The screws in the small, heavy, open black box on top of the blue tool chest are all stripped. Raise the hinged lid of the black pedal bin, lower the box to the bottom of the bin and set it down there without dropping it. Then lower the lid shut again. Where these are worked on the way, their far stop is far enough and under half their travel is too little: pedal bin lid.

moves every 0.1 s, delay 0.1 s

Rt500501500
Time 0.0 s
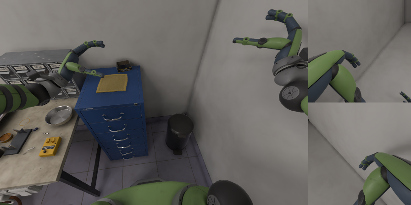C546 R580534365449491586580460544118t515472641i523610644m506610644e592540213 L450560362599496515515542410118t515527641i523390644m506390644e402528252

R499503502t500506502i500494500m500494500
R498509506498500499500t500509502i500489500m500489500
R497519513496499497500t500508502i500498500m500499500
R495529520495499496500t500517503i500493501m500497500 L500499499
R493539528493498494500t500502500i500497500m500497500 L500499499
R491547533491498493500t500507502i500491501m500494500
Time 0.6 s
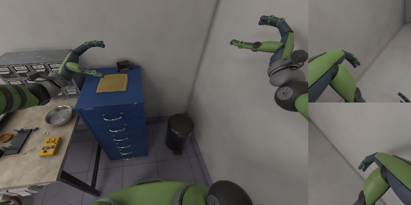C546 R579539368448495586579459545105t515484644i523604644m506605644e593538217 L450560362599496515515542410118t515527641i523390644m506390644e402528252

R491553536490498493500t500494498i500501499m500498500
R490556536490498493500t500501500i500498500m500498500
R490557536490498492500t500510501i499493500m500495500
R490558534489498492500t500497499i500501500m500499500
R490559532489499492500m500501500
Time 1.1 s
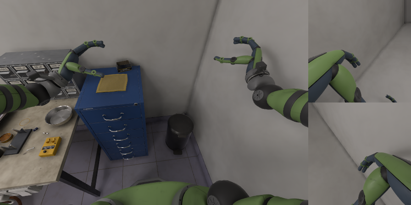C546 R575562383446512583573458553094t515488644i523596644m506598644e594531237 L450560362599496515515542410118t515527641i523390644m506390644e402528252

R490560530488500492500
R490561528488501491500
R491561526488501491500
R491562523488502491500t500500499
R491564520487503491500
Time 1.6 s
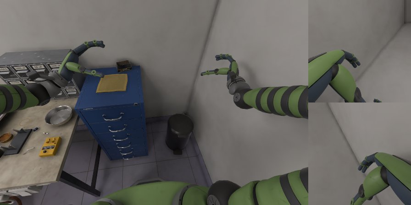C546 R571589396449532579568459561102t515482643i523599644m506599644e592527261 L450560362599496515515542410118t515527641i523390644m506390644e402528251

R491565516487504490500
R491565513487504490500t500500499
R491566509487505490500
R492566505487506490500t500501500
R492567499486508490500
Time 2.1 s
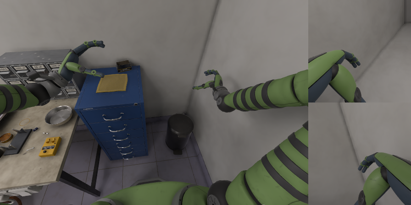C546 R568618403458553574566461565102t515482643i523599644m506599644e589529284 L450560362599496515515542410118t515527641i523390644m506390644e402528251

R493566495486509489500
R493567491487509489500
R494567490488509488500
R494567489489509488500
R495567489490508487500
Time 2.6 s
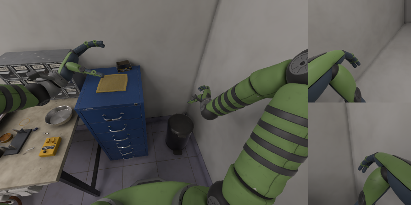C546 R566647401476572566568464564102t515483643i523599644m506599644e582536307 L450560362599496515515542410118t515527641i523390644m506390644e402528251

R495568489492507486500
R495568489493506485500
R495568489494505485500
R495568489495505485500
R496569489496504484500
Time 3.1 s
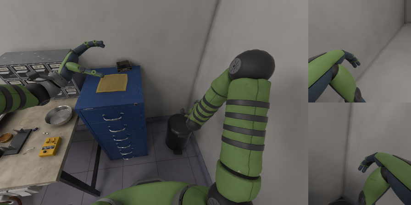C546 R565677396498582558566458562102t515483643i523599644m506599644e567552332 L450560362599496515515542410118t515527641i523390644m506390644e402528251

R496570488497503483500
R496570489497502483500
R496570489498502482500
R497570489499501482500
R497571489499501482500
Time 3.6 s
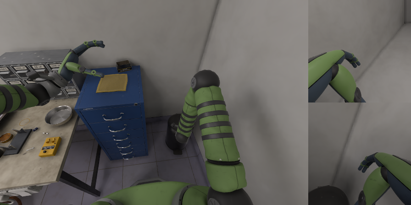C546 R565706392521582553557445561102t515483643i523599644m506599644e549583352 L450560362599496515515542410118t515527641i523390644m506390644e402528251

R497571489500500482500
R497571489500499481500
R498567489500499482500
R498560490501499483500
R499548491501499487500
